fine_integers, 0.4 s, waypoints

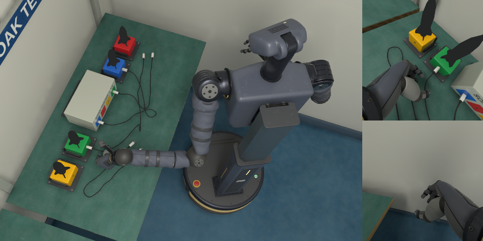R 452 -79 143, 32 56 -76, 87 -50 -1, 23, tips 15 21 125, 15 73 125, 6 44 74, -10 40 66, -21 40 59. L -13 682 78, 72 9 -69, 51 -74 44, 23, tips 15 -20 125, 15 -73 126, 6 -43 74, -10 -40 65, -21 -39 59. Base. Camera -563 477 1635, 39 -10 -91, -14 -99 5
45174,-7872,14282,-23060,-13316,-8375,2292,1515,2051,12473,1535,7314,12519,600,4371,7427,-1013,3988,6594,-2115,3958,5937,-1254,68231,7843,25057,10235,11276,2281,1466,-2035,12458,1519,-7322,12594,627,-4312,7379,-1019,-4042,6507,-2123,-3861,5890,0,0,0

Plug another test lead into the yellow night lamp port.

45182,-7874,14279,-23062,-13316,-8375,2295,1507,2056,12476,1513,7318,12514,596,4373,7439,-1020,3990,6583,-2079,3958,5959,-1750,63670,7767,26226,3901,10413,2325,1451,-2052,12458,1515,-7277,12595,624,-4336,7357,-1018,-4045,6581,-2084,-3858,5957,4,0,-4
